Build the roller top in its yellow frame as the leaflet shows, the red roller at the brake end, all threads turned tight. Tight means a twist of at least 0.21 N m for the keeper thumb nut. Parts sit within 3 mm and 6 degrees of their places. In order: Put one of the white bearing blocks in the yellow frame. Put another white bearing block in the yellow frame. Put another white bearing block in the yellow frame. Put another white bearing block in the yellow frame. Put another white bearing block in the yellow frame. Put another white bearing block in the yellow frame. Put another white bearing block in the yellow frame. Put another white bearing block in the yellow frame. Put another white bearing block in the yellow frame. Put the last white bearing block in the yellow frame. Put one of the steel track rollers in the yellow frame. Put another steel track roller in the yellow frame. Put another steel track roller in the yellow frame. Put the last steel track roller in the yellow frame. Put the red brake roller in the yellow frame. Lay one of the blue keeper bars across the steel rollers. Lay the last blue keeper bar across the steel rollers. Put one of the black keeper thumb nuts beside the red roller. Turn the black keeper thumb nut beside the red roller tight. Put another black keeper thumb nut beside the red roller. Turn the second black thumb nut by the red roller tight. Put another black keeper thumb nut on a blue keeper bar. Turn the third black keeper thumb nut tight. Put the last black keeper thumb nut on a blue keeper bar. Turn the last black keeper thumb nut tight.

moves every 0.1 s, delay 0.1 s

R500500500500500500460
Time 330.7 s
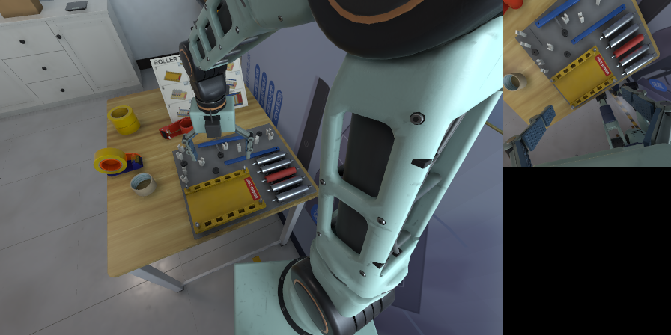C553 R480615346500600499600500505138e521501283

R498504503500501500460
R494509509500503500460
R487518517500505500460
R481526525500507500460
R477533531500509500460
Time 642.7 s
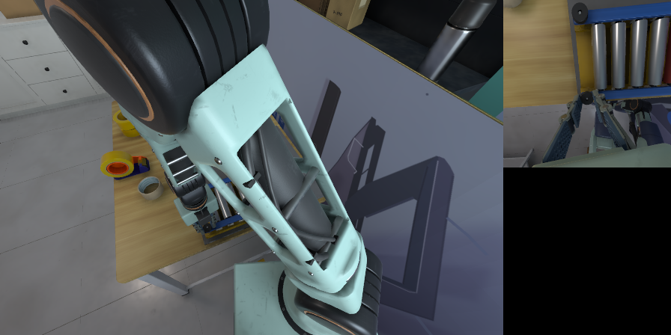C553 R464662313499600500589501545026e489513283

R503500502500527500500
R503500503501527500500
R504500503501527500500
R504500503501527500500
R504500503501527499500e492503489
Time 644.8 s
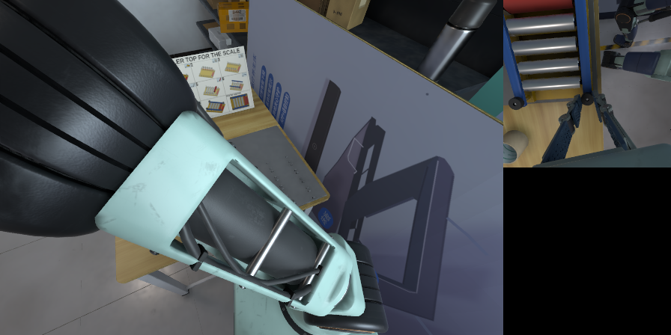C553 R464663312499600500536500407027e477518267

R500500502502556501500
R499500502501535500500
R498500503501514500512
hold
hold
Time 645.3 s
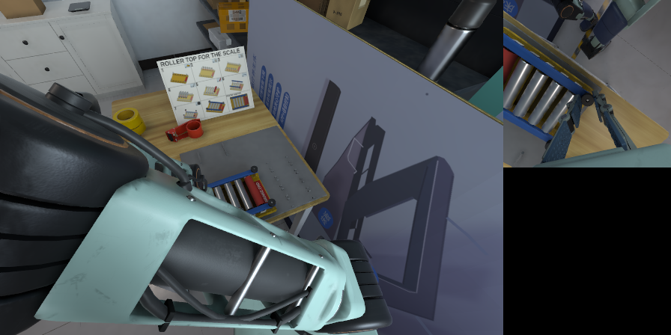C553 R464663312500600500472500404027e474521262

R500500501
hold
hold
R500491500
R500480500500499500530
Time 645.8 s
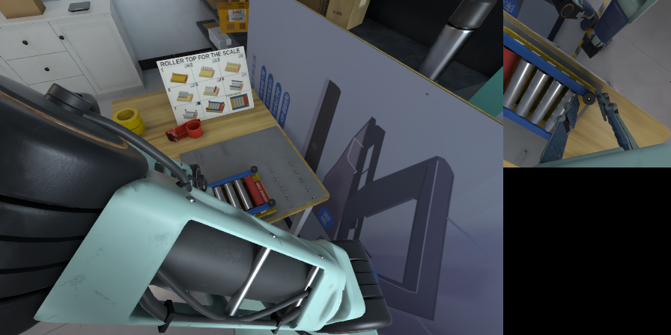C553 R464662312500600501471501404040e475520261

R504468504500495500500
R511461510499488500500
R521461519499477500500
R530464527499467499500e537479515
R533468530499464499500e535482517
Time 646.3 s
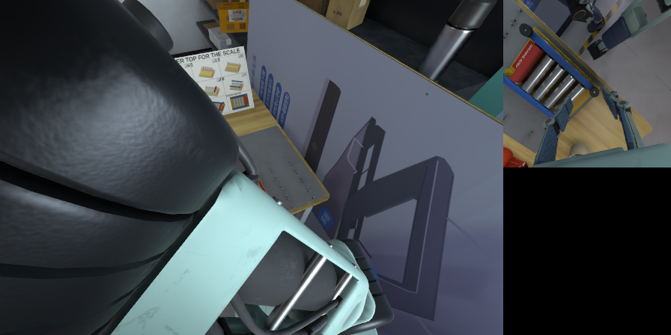C553 R471643319499600501497501400070e492508262

R530472528499466499500
R526476524499471499500
R521481519500477499500
R514486513500484499500
R509491508500490499500
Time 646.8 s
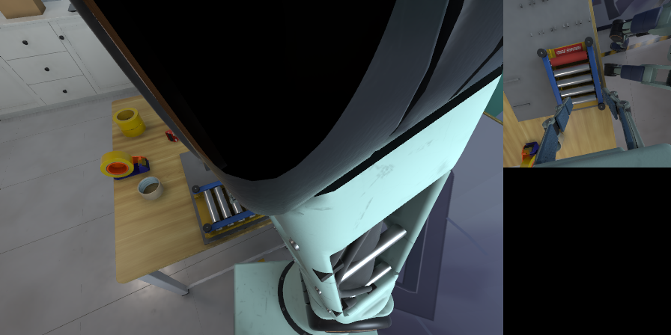C553 R486629332499600500549500413070e507502268

R504496505500495499500
hold
R500501500
hold
hold
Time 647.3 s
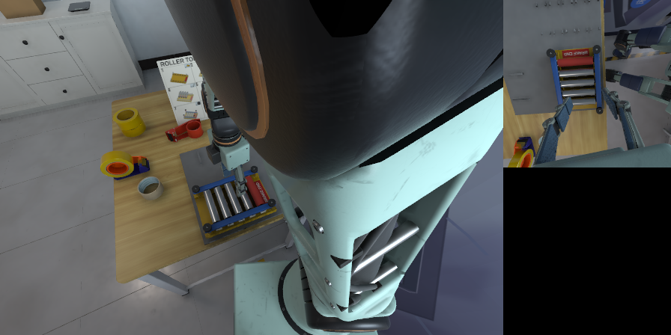C553 R487628333500600499555500416070e507502269

hold
hold
hold
hold
hold
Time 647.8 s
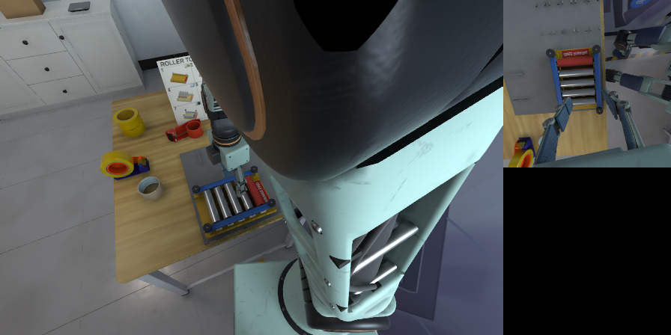C553 R487628333500600499555500416070e507502269

hold
hold
hold
hold
hold
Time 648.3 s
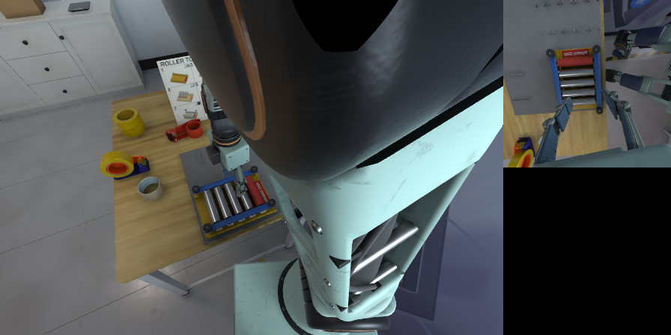C553 R487628333500600499555500416070e507502269

done
